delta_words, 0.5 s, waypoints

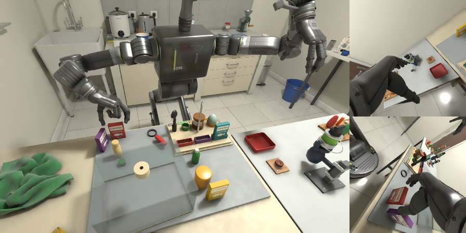R -231 446 505, 6 97 -23, 97 -1 23, 72, tips 15 3 124, 24 90 125, 7 90 125, -10 40 66, -21 39 59. L 443 223 585, 0 100 0, -31 0 95, 96, tips 15 12 123, 21 -106 124, 4 -106 125, -13 -107 122, -28 -104 102. Base. Camera 550, 2 64 77, 100 -2 0

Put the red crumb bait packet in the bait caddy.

R down 20 tipnear 1 close 14t500508500i500492500m500494500r500501500l500500500 L right 0 tipaway 0 B499500500
